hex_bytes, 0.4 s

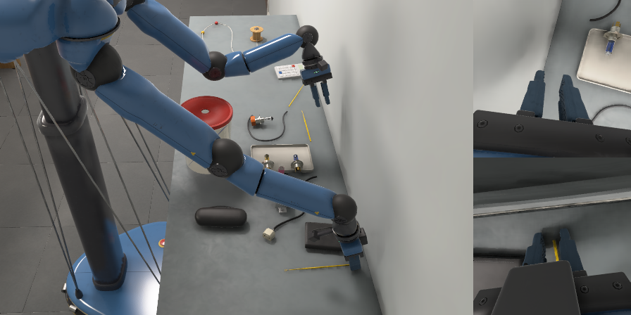R 322 1080 796, 28 96 0, 10 -3 -99, 23. L 289 910 1330, 27 88 -40, -96 24 -12, 23. Base. Camera 1096, 0 66 75, 100 0 0

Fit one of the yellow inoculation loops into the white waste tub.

8017FF808800800800FF7800800800800800800BFA800800800
